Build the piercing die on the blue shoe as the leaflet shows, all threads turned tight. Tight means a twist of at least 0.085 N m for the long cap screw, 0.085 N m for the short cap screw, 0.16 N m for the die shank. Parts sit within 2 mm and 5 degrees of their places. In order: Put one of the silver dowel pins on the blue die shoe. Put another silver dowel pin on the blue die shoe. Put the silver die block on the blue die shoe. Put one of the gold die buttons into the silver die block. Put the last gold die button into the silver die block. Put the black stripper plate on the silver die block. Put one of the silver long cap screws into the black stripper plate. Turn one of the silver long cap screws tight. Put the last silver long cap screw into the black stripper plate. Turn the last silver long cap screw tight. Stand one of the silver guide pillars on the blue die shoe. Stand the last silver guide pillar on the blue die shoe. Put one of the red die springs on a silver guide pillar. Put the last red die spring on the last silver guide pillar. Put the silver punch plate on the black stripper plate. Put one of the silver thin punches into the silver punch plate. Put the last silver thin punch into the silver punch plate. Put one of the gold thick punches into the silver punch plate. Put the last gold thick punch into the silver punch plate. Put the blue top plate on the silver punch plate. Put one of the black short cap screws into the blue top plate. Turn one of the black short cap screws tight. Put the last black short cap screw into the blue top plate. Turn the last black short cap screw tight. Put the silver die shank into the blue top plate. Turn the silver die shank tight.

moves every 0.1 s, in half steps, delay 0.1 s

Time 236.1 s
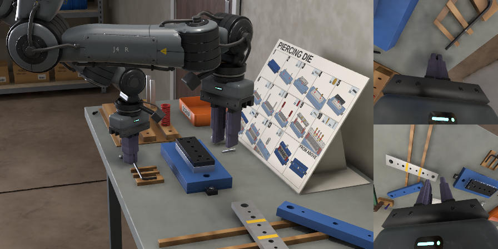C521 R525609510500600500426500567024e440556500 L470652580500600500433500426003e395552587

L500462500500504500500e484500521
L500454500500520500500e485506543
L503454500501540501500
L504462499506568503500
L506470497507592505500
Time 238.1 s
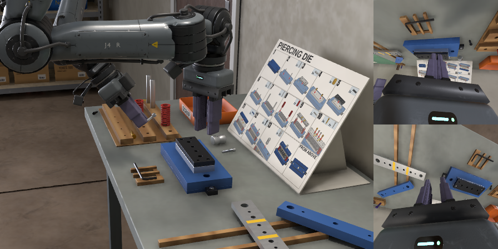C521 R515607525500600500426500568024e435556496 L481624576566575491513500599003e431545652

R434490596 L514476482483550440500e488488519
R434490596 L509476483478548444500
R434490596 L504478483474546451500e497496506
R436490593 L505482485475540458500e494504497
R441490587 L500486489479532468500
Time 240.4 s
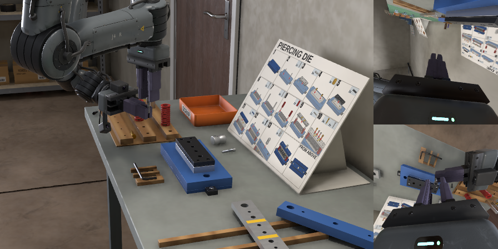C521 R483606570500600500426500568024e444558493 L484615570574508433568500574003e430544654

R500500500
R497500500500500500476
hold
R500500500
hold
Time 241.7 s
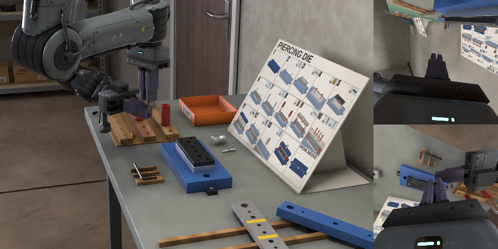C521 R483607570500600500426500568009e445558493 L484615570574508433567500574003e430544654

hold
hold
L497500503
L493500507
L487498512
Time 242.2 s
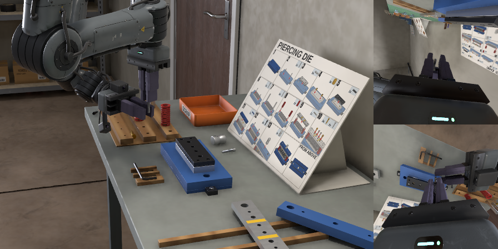C521 R483607570500600500426500567009e445558493 L483615570574508433567500574017e430544654

L481498518
L475498523
L471496527
R504502499500492500500 L478498539504494507512
R510506496500478500500 L496504552515482519500
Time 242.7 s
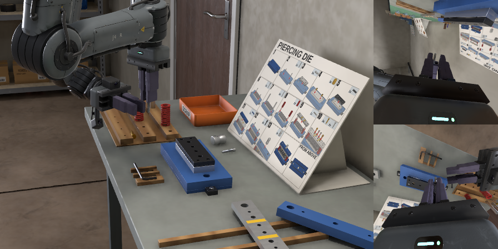C521 R483607570500600500426500567009e445558493 L477614576574509433567500574017e426542657

R516510494500458500500 L513506570525470534519
R522514488500438500500 L519508586531464545500e476438568
R528518486500422500500 L518508597529460552523e476434563
R532522484500410500500 L515506600526456558500e486436553
R536524480500404500500 L513506600521456562500e497436547
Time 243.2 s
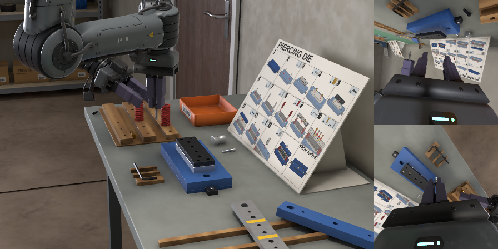C521 R489611567500600500402500519009e445558495 L480616598578552465541501591040e421529672

R536524480500400500500 L510506600517456563500
R533522483500410500500 L507504588512460557500e515438537
R528518486500428500500e526502493 L505502571506468546500e521446529
R522514488500440500500e523502484 L503502560504474540500
R519514488500442500500e522502485 L500504554501474540500
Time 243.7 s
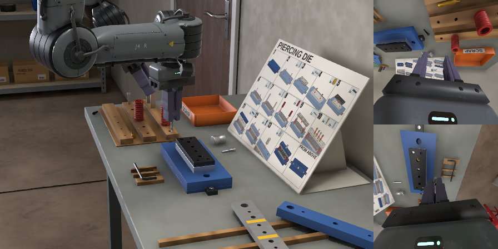C521 R498617562500600500419500441009e451558497 L483617621549587497505501600040e423512683

R522516488500438500500e523504487 L502502555498474537500
R526516487500434500500e525502486 L503500554497474538500
R525518486500428500500e529502484 L500502554495474539500
R530520483501416499500e539502483 L502500550494474538500
R533522483501408499500e543500482 L501500545493476534500
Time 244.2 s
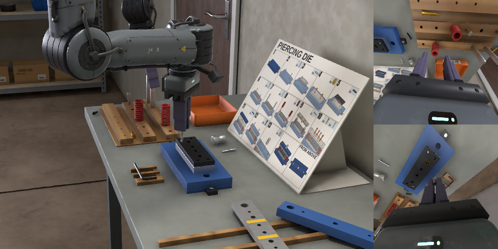C521 R504621559500600500470500404009e458558493 L483617636517598503482500598040e431506685

R533522483500412500500e543496482 L500500533493482525500
R528520486500420500500e540494482 L499500520495488518500
R522514488500434500500e542494483
R519512488500448500500e543492485 L500502500
R513508493500464500500
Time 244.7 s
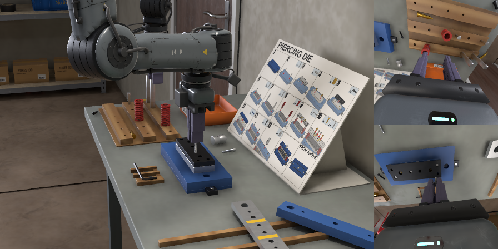C521 R512626555500600500542500409009e470558488 L484616642501600500470500595040e437506684

R507506496501478501500
R503504497501490501500
R501500499
hold
hold
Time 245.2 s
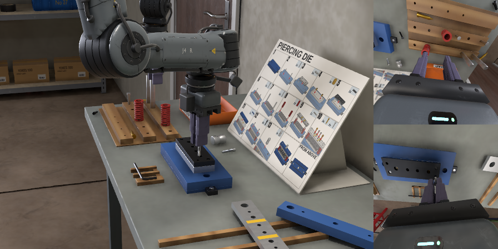C521 R513628554500600500555500417009e475557486 L484616642500600500470500595040e437506684

hold
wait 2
R500506500
R500512500
R500512500
R499508499
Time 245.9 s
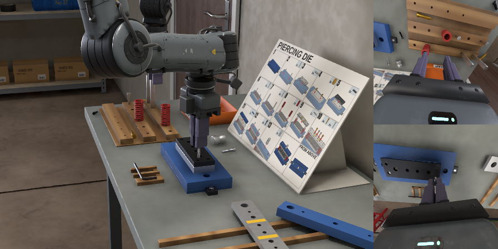C521 R513629554500600500555500417009e477556485 L484616642500600500470500595040e437506684

R499506499
R500506500
hold
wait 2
R500502500
R500506500
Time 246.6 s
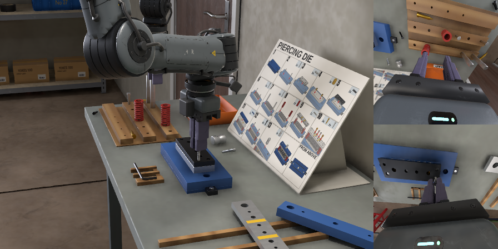C521 R513631554500600500555500417009e477556484 L484616642500600500470500595040e437506684

R500510500
R500510500
R500510500
R500510500
R500510500
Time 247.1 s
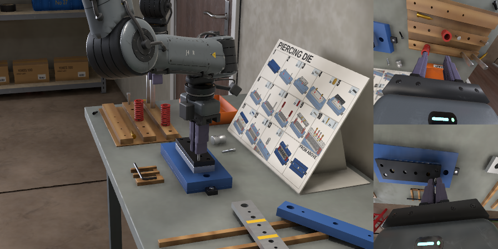C521 R513633554500600500555500417009e479555483 L484616642500600500470500595040e437506684

R500510500
R500510500
R501508501
R501508501
R500510500
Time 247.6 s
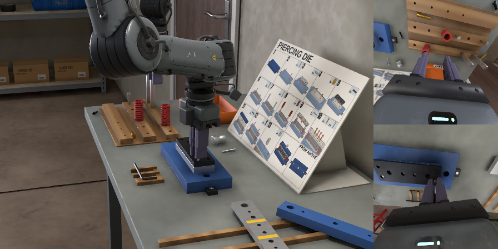C521 R513636554500600500555500417009e480555482 L484616642500600500470500595040e437506684

R501508499
hold
hold
hold
R499500501500546500500
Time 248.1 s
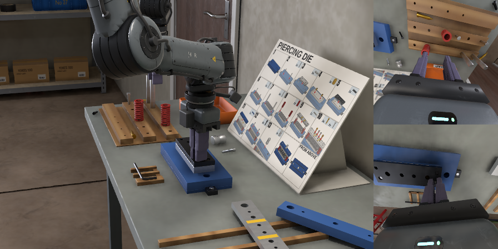C521 R513637554500600500555500417009e481555482 L484616642500600500470500595040e437506684

R499500501500594500500
R499500501500610500500e435516508 L499500501
R499500501500612500500
R499500501500612500500
R499500501500612500500
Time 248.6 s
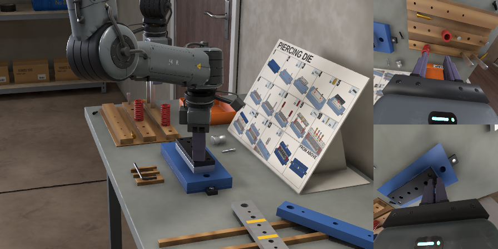C521 R513637553501600500472500404009e467558484 L483616642500600500470500595040e437506684

R500500503501612501500
R500500503501612501500
R500500503500612500500
R500500503500612500500
R501500504500612500500
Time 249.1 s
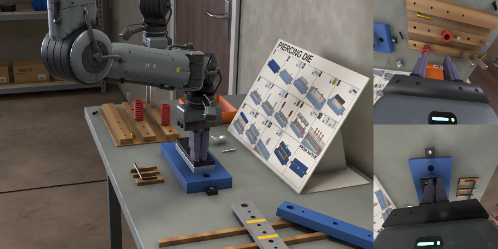C521 R513637553500600499406500467009e459559486 L483616642500600500470500595040e437506684

R501500504501612499500
R501500504501612499500
R501500504501612499500
R501500504501612499500e479498536
R503500503501614499500
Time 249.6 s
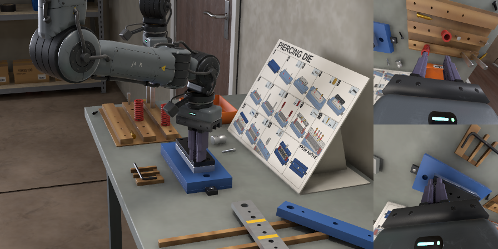C521 R513637553500600499425500566009e453559491 L483616642500600500470500595040e437506684

R503500503501612499500
R503500503501612499500
R503502503501612499500
R503502503500612500500e488492541
R503502500500612500500e495496524
